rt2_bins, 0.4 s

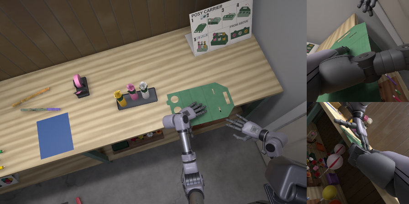R 455 -169 780, 34 21 -92, 60 70 38, 44, tips 64 89 68, 30 143 97, 5 153 102, -16 106 121, -45 124 83. L 596 83 769, 12 -12 -98, -27 95 -15, 96, tips 118 1 52, 31 -146 94, 5 -157 97, -20 -145 97, -45 -123 84. Base. Camera 244 283 2144, 35 -1 -94, -22 -97 -8

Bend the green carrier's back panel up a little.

0 139 124 87 129 122 125 138 128 128 128 128 128 128 128 128 128 128 128 128 128 128 128 128 128 128 128 128 128 0 128 128 128 128 129 129 128 128 128 128 128 128 128 128 128 128 128 128
